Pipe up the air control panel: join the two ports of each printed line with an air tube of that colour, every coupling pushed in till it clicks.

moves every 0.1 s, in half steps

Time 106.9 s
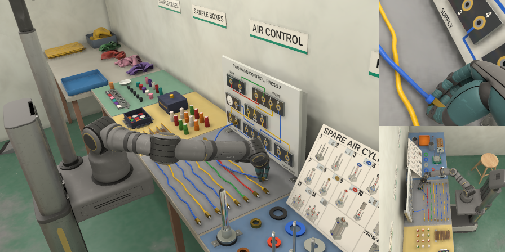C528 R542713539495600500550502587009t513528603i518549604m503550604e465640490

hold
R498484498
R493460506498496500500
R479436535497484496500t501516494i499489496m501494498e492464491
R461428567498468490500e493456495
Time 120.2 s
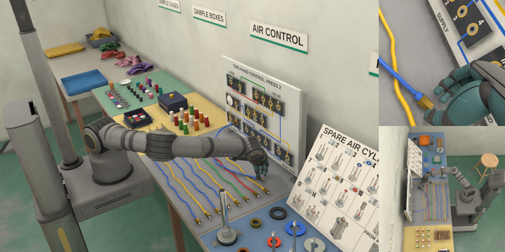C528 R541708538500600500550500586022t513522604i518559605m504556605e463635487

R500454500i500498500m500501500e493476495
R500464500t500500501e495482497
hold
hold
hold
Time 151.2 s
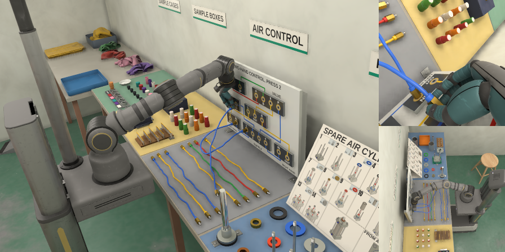C528 R523672615540590483457534584009t514529604i518551605m504551605e467620543

R499488504t498507498
R498488502i500495499
Ri499496499
hold
Rt499507498
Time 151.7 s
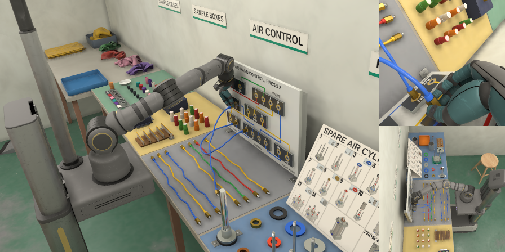C528 R523670615540590483457534584010t513529604i518551605m504551605e467619543

hold
hold
Rt500514494i500491496m500495498
R502496500t502525489i499484493m500492497
R504496501t503530484i499480490m500490495
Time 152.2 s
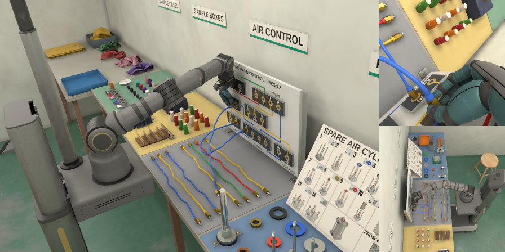C528 R523670615540590483457534584009t513529604i518550605m504551605e467619543

R506496501m500490495
R509498502t503529485i500479491m500489495
R509500502t502529485
R511500502i499479490
R511498502
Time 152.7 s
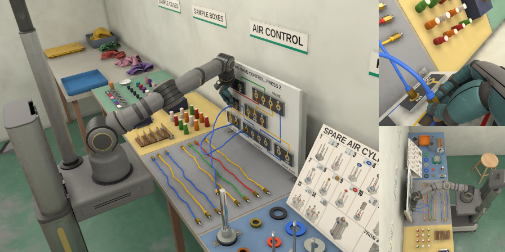C528 R523670616539590483457534584007t514531603i515551605m503550604e466620545

R513498501
hold
hold
R510500500
Rt499528485i500478489
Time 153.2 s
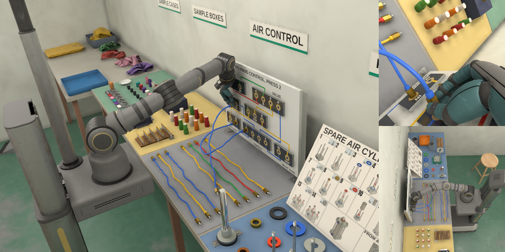C528 R524670616539590483457534583006t515531604i516551605m503550604e466621547

hold
R510500498
hold
Ri496479490m501492496
hold
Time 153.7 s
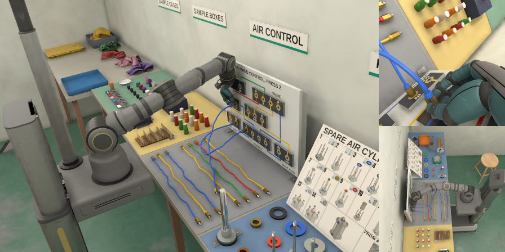C528 R524670616540590484457534584006t515531604i520550605m503549604e466621547

R506502499t498519492i497487495m500495498
R502502498t499503499i499498499m500499500
R499504496t500499500i500501500m499500500
Rt500499500i501501500m500501500
Rt500499500i500502500m500502500
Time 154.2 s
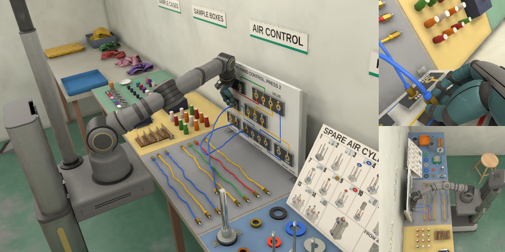C528 R524670616540590484457534584010t515528604i520552605m503550604e466620545

Rt500498500i500502500m500503501
R500500498503498495500t499494500i499505500m500507501
R495500495509494484500t498493500i498504500m500508501
R490500492516488470500t498496500m500508501
R485504489522484457500m500507501
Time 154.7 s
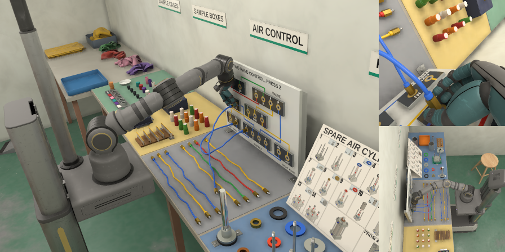C528 R524670615546588488458534584023t514522604i519557605m503558604e467617540

R481506488524480450500i499500500m500501501
R479506488528478447500m500497500
R479508488527476445500
R481510490527476445500
R478516492526476448500
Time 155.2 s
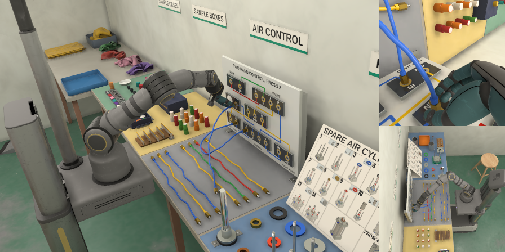C528 R522670614576565511458535584022t513522604i518557605m503557605e462604524

R478516494523478456500e419414564
R482508494521480463500e413424592
R492496493521484465500
R498494490524484458500
R499498488525484452500
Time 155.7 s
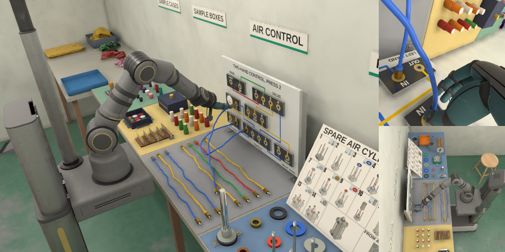C528 R519672614587538531456534583022t513522604i518557605m503557605e448591537

R499504488525484452500
R498504490520486459500
R499502494515490472500
hold
hold
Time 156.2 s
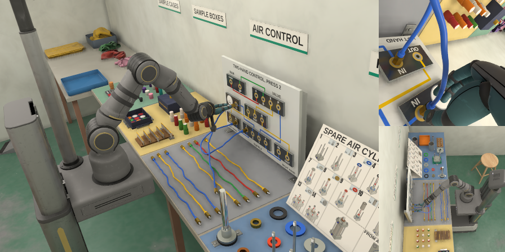C528 R518671612590511542457534584022t513522604i518557605m503557605e450593540

hold
hold
R502502498498500500500t499502500i500496500m500497500
R501504496t499504500i500495500m500496500
R501504496i500494500m500496500
Rt500504500i500494500m500495500
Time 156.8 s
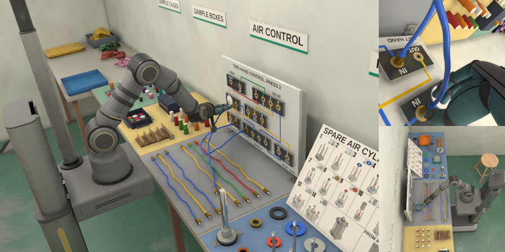C528 R518672612590510542457534584015t513525604i518552606m503554605e451594540

Rt500503500i500494500m500495500
Rt500503500i500494499m500495500
Rt500503500i500494499m500495500
Rt500504500i500494500m500495500
Rt500504500m500495500
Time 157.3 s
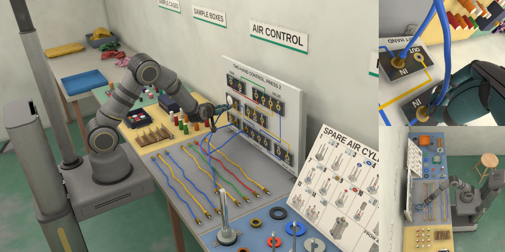C528 R518672612590510542457534584004t513529604i518545606m503547605e451594540

R502498500t500504500i500494499m500495500
R506496501t500504500i499494498m500495500
R511494504t500505500m500495500
R516494507t500503499m501499499
R518494508t500508497i499491496m501497498
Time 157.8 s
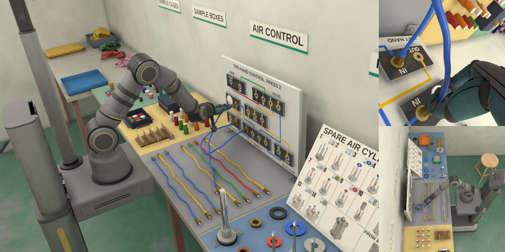C528 R518671612590510542457534584000t513532605i518545606m503542606e451594540

R522496510t501512495i498487495m501496497
R522498510t501514496i498487495m500495498
R524498507t500514496
R524498507
hold
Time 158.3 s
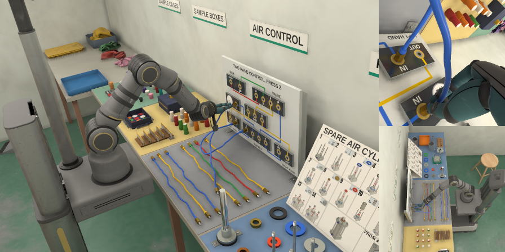C528 R520671613590510542457534583000t513532605i516544606m503539604e451594540

R518498506
hold
hold
R511498504
R506498501t501508497i501492497m500504501
R502498498500500500500t500498499i502504499m500512501
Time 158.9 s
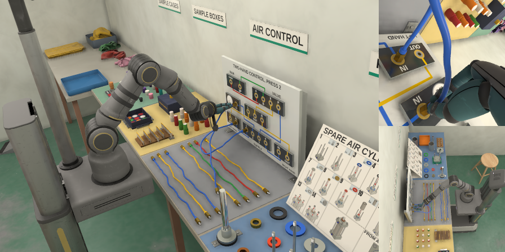C528 R520671613590510542457534584000t513532605i516544606m503538604e451594540

R497498496t500491500i501514501m499514501
R494498493t500490500i500514499m500515501
R489498494i500514499m500511501
R488500492t500496500i500505499
R491500494i500501500
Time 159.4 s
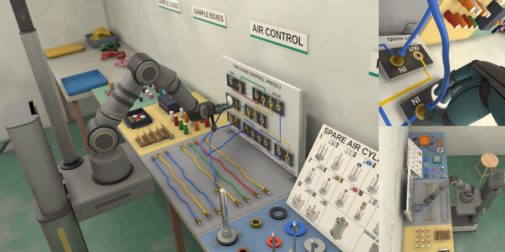C528 R519671612590510542457534583022t513522605i518558605m503555605e450593540

Ri500498500m500501500
hold
Ri500499500
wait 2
R484484491493500516500
R466468483486498530500
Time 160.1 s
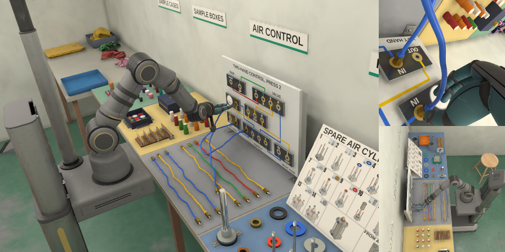C528 R517671612590512542456534583023t513522604i518557605m503557605e449592539

R450454474476490542500
R446452468470478543500e435450463
R458460466467464536500e450466478
R471472467467450525500
R482486471467438517500
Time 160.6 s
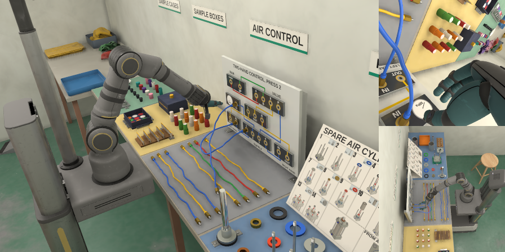C528 R507663607576541551435535568023t513522604i518557605m503557605e438583533

R486494474470430511500
R491498475471428508500
R493498477473428506500
R494498479473428506500
R494498479473428506500
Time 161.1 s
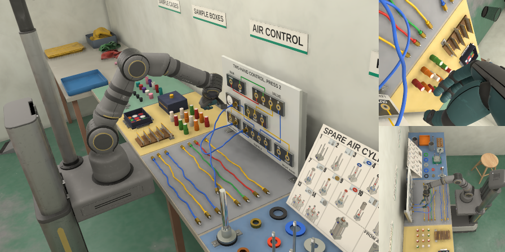C528 R504663603546556569412540526023t513522604i518557605m503557605e445588535

R488496472471430506500
R480494463469434507500
R459492443461440508500
R440490421452450506500
R421488398446462505500
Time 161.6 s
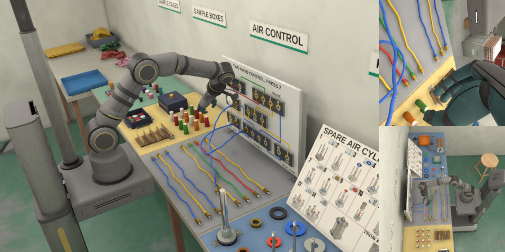C528 R499662596510573568410536475023t513522604i518557605m503557605e449593540

R412484384443474502500
R421484378444474495500
R438484380445468489500
R472484396450456484500
R503484416455446481500
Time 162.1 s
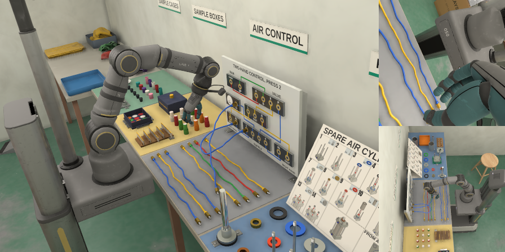C528 R483660569501594533422521441023t513522604i518557605m503557605e437583537

R531484434463438481500
R548486447469434480500
R556488454473432479500
R556490457475430481500
R551498459480428482500
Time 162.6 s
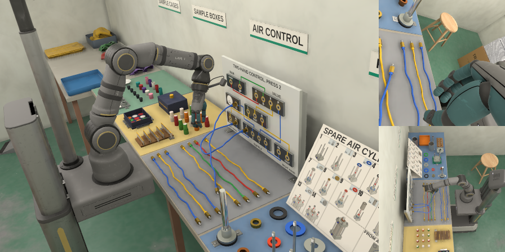C528 R491657558504599514455514412023t513522604i518557605m503557605e434583538

R545508460484428483500
R535522462489426486500
R527534464494426491500
R517548466499424496500
R509560467504424499500
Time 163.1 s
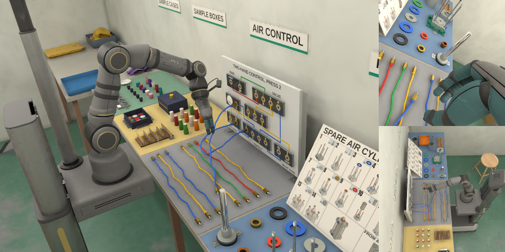C528 R499662549508599508511507401023t513522604i518557605m503557605e429580535

R504568469507424503500
R500570471509426504500
R500572471509426504500
R501572473509426504500
R500574471507426505500
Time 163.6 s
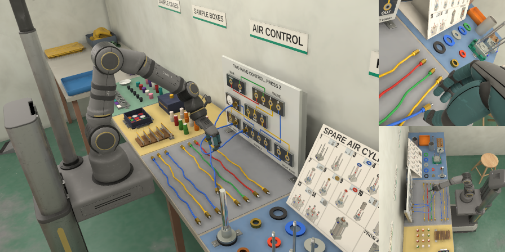C528 R500676544499599516559513421023t513522604i518557605m503557605e425578531

R499572474507426505500
R500572471505426503500
R500568471504426501500
R501554473502440498500
R500536480499456496500
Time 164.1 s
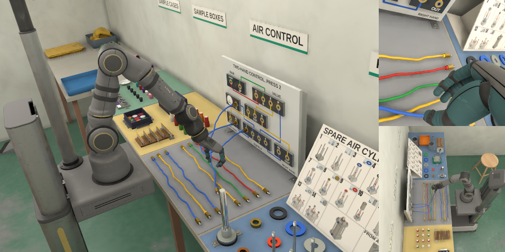C528 R499690538489598515590516460023t513522604i518557605m503557605e431580529

R501522485497472496500
R498520490498478498500
R498520490498480498500e509512553
R498518490497480496500e504516575
R502514489497480495500e502520585
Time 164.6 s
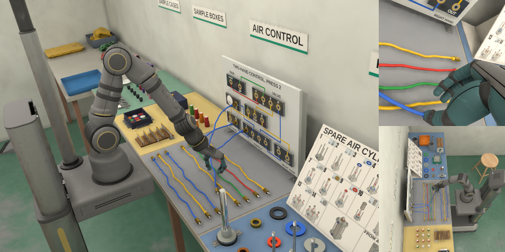C528 R498695535488599512596515477023t513522604i518557605m503557605e433582536

R504516481494470489500e508532588
R506526468488458482500
R505528464485452479500
R505526466485456479500
R505516476491470486500
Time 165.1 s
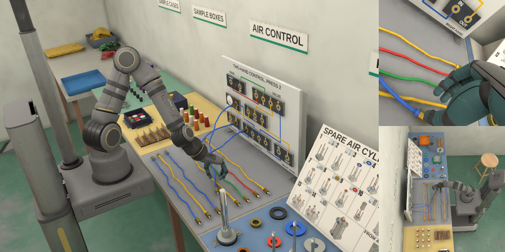C528 R499700530496600503600504503023t513522604i518557605m503557605e437590553

R501510485494484493500
R501502494497494496500
hold
hold
hold
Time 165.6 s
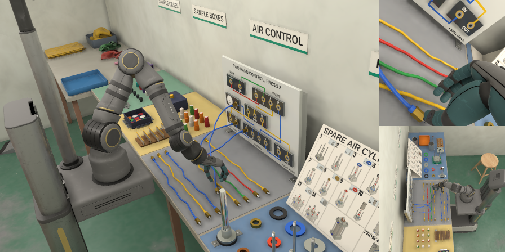C528 R499701528500600500599500510023t513522604i518557605m503557605e439593556

R500514500504498501500t500501500
R500526498507498503500t500505499i500497499m500498499
R500538498509498502500t500502500i500498500m500498500
R500540498509498502500t500503500m500499500
R500540498t500506498i500496499m500498499
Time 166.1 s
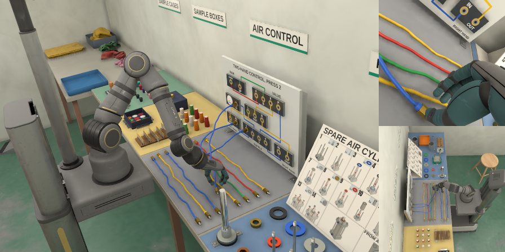C528 R499706528499600504599501511018t513524604i518555605m503556605e444597557

R498538500t500501500i500499500m501500500
R492530500t500498500i500501500e518532517
R487522499i500502501m500500501
R491520498
R500522498
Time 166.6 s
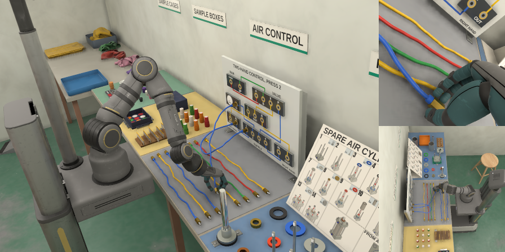C528 R498712528499600505599501512018t513524604i518555605m503555605e448603559

R504520499
hold
hold
Rm500502501
Rt500501501
Ri500502501m500503502
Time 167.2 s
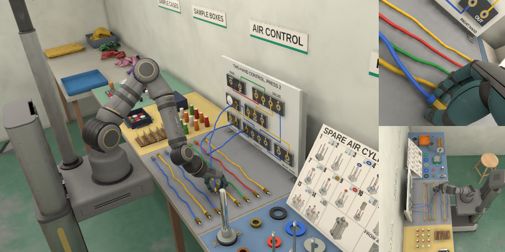C528 R498713528499600505599500512017t513523604i518554605m503553604e449604560

R500510500t500504500i500496500m500497501
R502508500t500505500
Ri500495500m500496501
Rt500503499i500499499m500500501
Rt500510497i500495498m500497499
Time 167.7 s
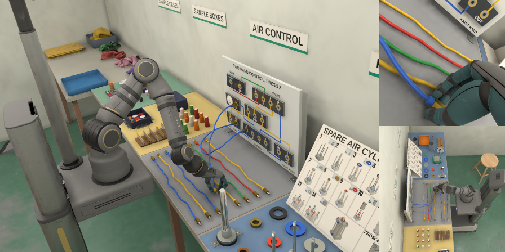C528 R498713528499600505599500512014t513524605i518550605m503552605e449604559

Rt501517495i500491497m500495498
Rt502521493i499488496m500493498
Rt502519494
hold
R500500500
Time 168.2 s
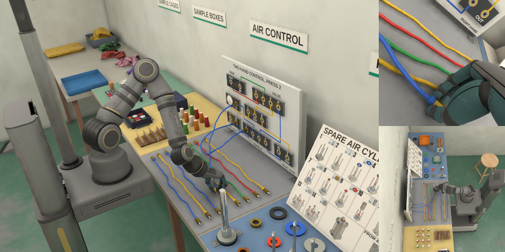C528 R498713528499600505599501512009t513528604i517549605m503550604e449604559

R500480500500498500500
R503454505498492500500
R508422521496478499500e447430472
R514404536493462497500e433420463
R519402549493450495500e432426459
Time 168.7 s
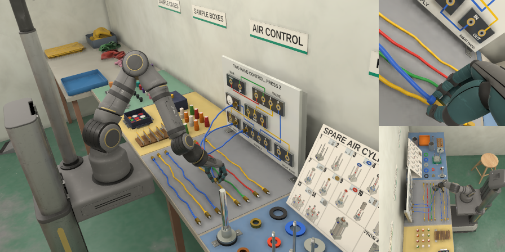C528 R499702532499600502597500525008t513529604i517549605m503550605e442595556

R520406555493444495500e438436456
R520414557491442496500
R521422559491442496500
R523434559491440494500t501517494i500488495
R523448561492440493500
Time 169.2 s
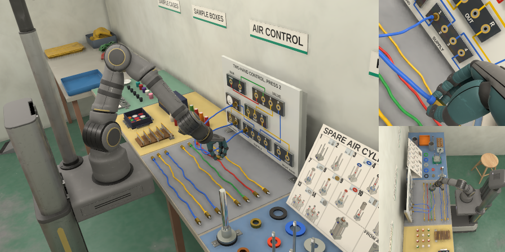C528 R503686542502600497581500558008t513529604i517549605m503550605e431585548

R523462563494440493500
R522474565494440493500
R522486567496440491500
R522498567496440489500
R525506568498442488500
